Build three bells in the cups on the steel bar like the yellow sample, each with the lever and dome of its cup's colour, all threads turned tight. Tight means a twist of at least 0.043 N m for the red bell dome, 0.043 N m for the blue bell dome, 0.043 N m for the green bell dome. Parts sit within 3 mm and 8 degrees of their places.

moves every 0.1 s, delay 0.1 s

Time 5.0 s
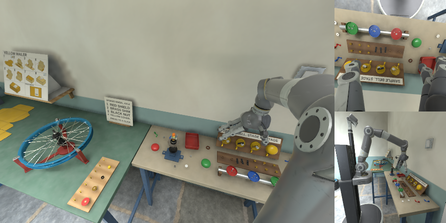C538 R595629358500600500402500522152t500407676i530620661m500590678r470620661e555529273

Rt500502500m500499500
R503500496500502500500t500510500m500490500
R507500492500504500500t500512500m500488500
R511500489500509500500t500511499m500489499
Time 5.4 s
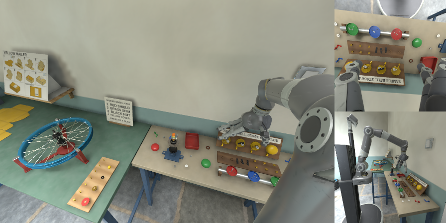C538 R596629357500600500403500524146t500414677i530625657m500583679r470625657e555529273

R511500488500514500500t500509499m500490499
R510500489500517500500t500507500m500489500
R509500489500519500500t500506500m500488500
R508500491500520500500t500507500m500488500
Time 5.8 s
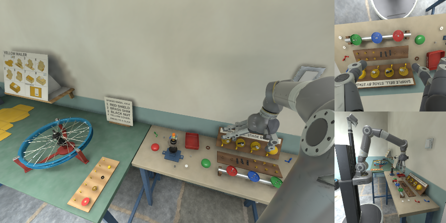C538 R600629352500600500411500545121t500425676i530625657m500569678r470625657e555529271

R507500492500520500500t500507500m500488500
R506500492500520500500t500508500m500488500
R506500492500520500500t500508499m500488500
R506501493500520500500t500509499m500488496
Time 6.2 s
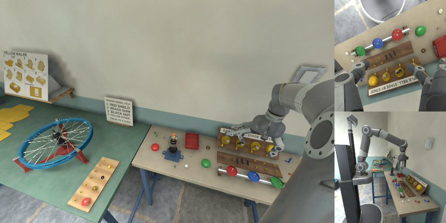C538 R604629348500600500432500573095t500434676i530625657m500552678r470625657e554528269

R506501494499521500500t500509500m500488491
R506500494499521500500t500510500m500487484
R505500494500520500500t500510500m500488486
R504501494500521500500t500510500m500490492
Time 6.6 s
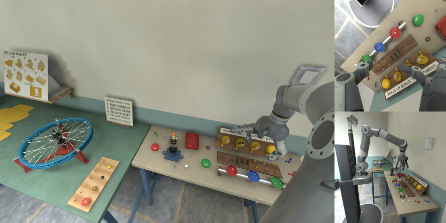C538 R606630346500600500455500589070t500443676i530625657m500536665r470625657e554528268

R505501494500521500500t500511493m500497497
R505500494500521500500t500512488m500497499
R505500494500521500500t500512485
R504501495500521500500t500512488m500498500
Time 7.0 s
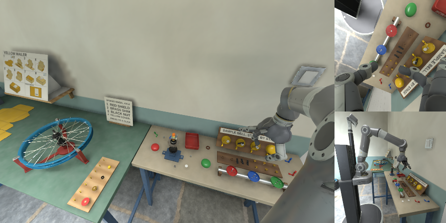C538 R608630343500600500490500599046t500460665i530625657m500530660r470625657e554528267

R505501495500521500500t500510493
R505501495500521500500t500500503i500499501m500495498r500499501
R504501495500520500500t500493505i500499500m500499500r500500499
R504501495500520500500t500499499m500501501
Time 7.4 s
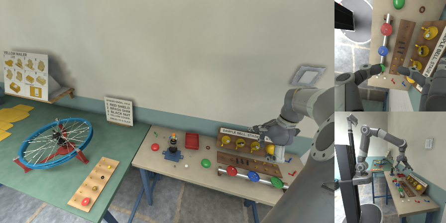C538 R610631341500600500522500598039t500464662i530624658m500527659r470624658e554528267

R505501495500521499500t500503496i500501499m500502501r500501499
R505501495500521499500
R504501495500521500500
R504501495500521500500t500503500i500504496r500504496
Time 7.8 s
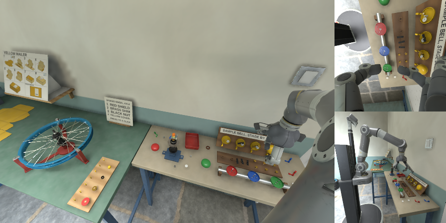C538 R612631338500600500552500585038t500467658i530622660m500528660r470622659e554528266

R505502494500521500500r500503497
R505502494500521500500t500502500r500503497
R505502495500521500500i500503497r500504496
R505502495500521500500
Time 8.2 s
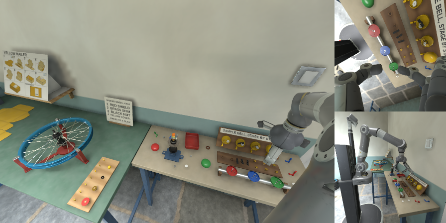C538 R614632336500600500574500567036t500469658i530621660m500528660r470622659e554528266

R505502494500521500500
R505502494500521500500i500503497
R505502495500520500500
R505503495500520500500
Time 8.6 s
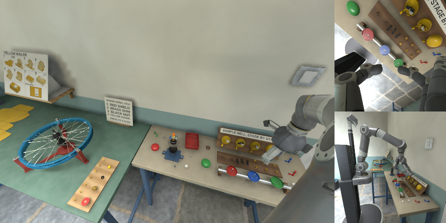C538 R617633333500600500593500536036t500469658i530620661m500528660r470622659e554528266

R506504494500521500500i500503497
R506504493500520500500
R506503493500520500500i500503497
R507504493500520500500i500503497
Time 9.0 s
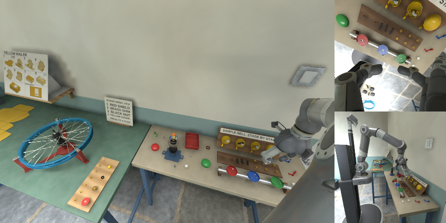C538 R619634331500600500600500505036t500469658i530618662m500528660r470622659e555528266

R508505492500519500500i500506494
R509507491500518500500
R510508490500516500500
R509507490500512500500
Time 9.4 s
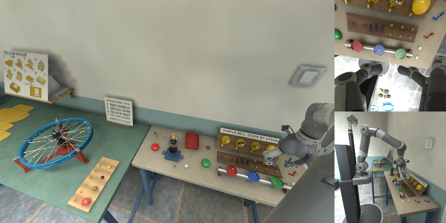C538 R623637327500600500597500477036t500469658i530619662m500528660r470622659e556528267

R507506492500507499500
R504504495
R502502497
R501501499
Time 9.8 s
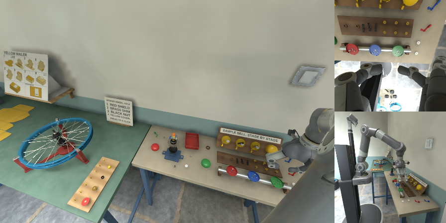C538 R625639324500600500596500471036t500469658i530619662m500528660r470622659e557528267

hold
hold
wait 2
R505496501500503500500t500506500m500494500r500503498
R512492503500507500500t500505500m500495500
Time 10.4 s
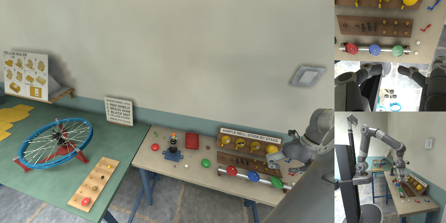C538 R626639324500600500595500469034t500470658i530619662m500527660r470623659e557528267

R523492507499514499500t500504498i500504496m500493497r500500499
R533496511499520499500t500501500i500506495m500497500r500501499
R542502514499525498500t500507500m500496500
R548508515499528498500t500503501
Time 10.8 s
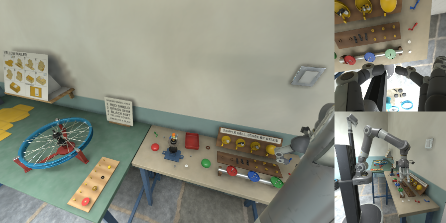C538 R637637328501600499586498448024t500474658i530621661m500522659r470624657e561530273

R549515515498528498500t500504500m500496501
R548522515498528497500t500503500
R544531514499526497500t500502498m500496498r500499501
R540538512499523498500t500509495i500497503m500486492r500494505
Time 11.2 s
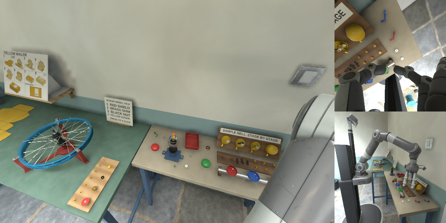C538 R661646335503600494552494415015t500479658i530625657m500517660r470625657e577544295

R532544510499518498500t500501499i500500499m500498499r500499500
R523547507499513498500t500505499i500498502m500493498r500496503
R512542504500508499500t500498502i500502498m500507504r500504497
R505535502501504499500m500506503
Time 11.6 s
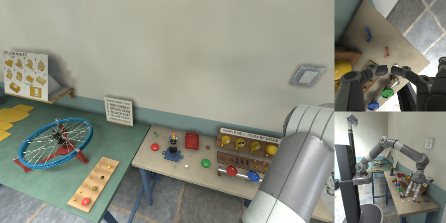C538 R671665338502600491533491406004t500483656i530624658m500511657r470622659e587558306

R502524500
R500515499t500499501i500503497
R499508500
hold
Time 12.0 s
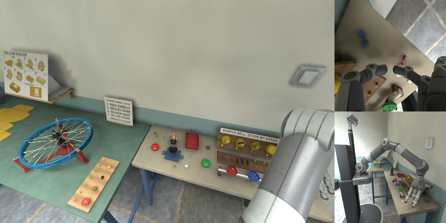C538 R672673338502600492531492405012t500481658i530622660m500517660r470625657e589561308

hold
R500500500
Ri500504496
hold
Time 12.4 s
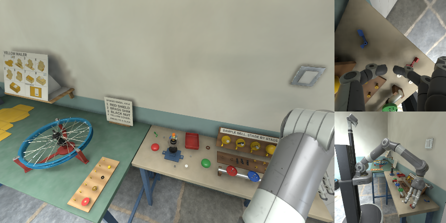C538 R672674338502600492532492405012t500481658i530622660m500517660r470625657e589561308

hold
R501495499500495500500
R502491498500489500500
R502490495499479500500
R503491493499469500500
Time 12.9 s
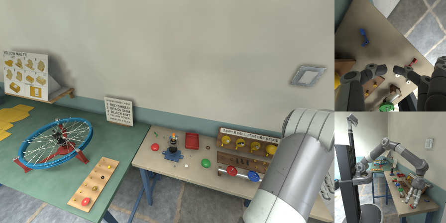C538 R672672338503600492539492408012t500481658i530622660m500517660r470625657e589560306

R504493491500459499500
R505494489500453499500
R505495488499451499500
R506496489499451499500
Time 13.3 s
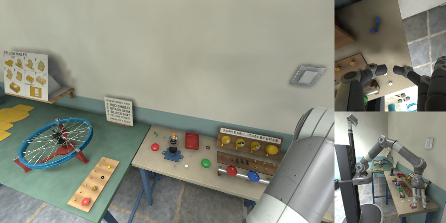C538 R675668333509599495588490454012t500481658i530622660m500517660r470625657e590553296

R506497489500451499500
R505498489500452500500
R505499489500454500500
R505500489501454499500
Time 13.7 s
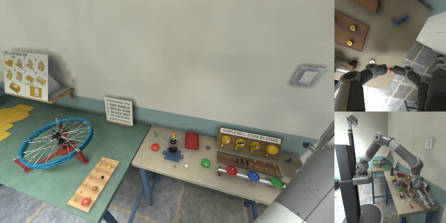C538 R677667329511599501598489517012t500481658i530622660m500517660r470625657e593549288

R506500489501454499500
R506500489501455500500
R506502490501456500500e518504474
R506503490501457500500
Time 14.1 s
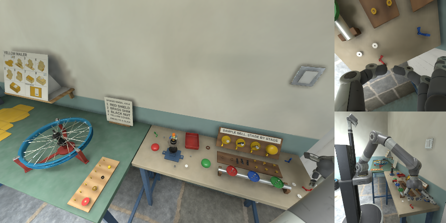C538 R679667324507599510557487581012t500481658i530622660m500517660r470625657e601549274

R505503491501463500500
R504504494501470500500
R502506496500480500500
R502508498500490500500
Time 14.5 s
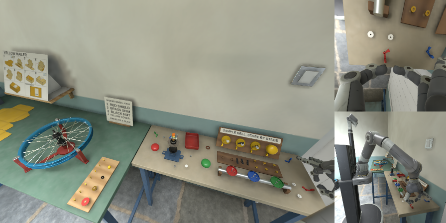C538 R681669321501599514508486599012t500481658i530622660m500517660r470625657e606552268

R500508500
R500504499
R500502499
hold
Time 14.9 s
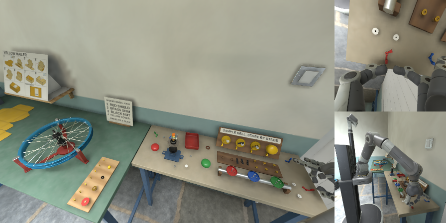C538 R681671321500599514503486599012t500481658i530622660m500517660r470625657e607553268

hold
hold
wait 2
R499505499500501500500
R499510498
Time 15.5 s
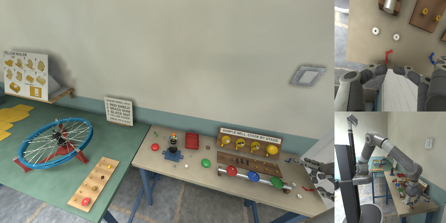C538 R681672321501599514504486599012t500481658i530622660m500517660r470625657e608553268

R499513497500502500500
R499513498
R499510499500501500500
R499506499
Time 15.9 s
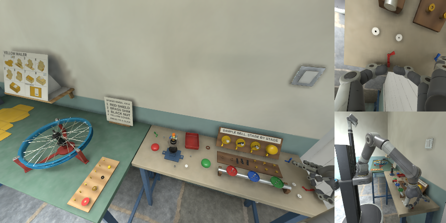C538 R681677320501599514506486599012t500481658i530622660m500517660r470625657e609555268

hold
R500501500
hold
hold
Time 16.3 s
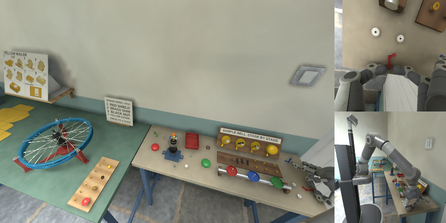C538 R681679319501599514506486599012t500481658i530622660m500517660r470625657e610555269

Rt500504500i500503497m500496500
Rt500505500
Rt500505500m500495500
Rt500504500m500495500
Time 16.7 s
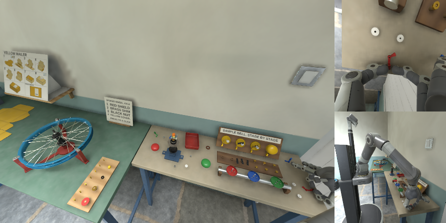C538 R681679320501599514506486599005t500485658i530621660m500513660r470625657e610555269

Rt500504500m500496500
Rt500504500m500495500
R500498500t500499500m500500501
R499492500t500500499i500503497m500497498r500499501
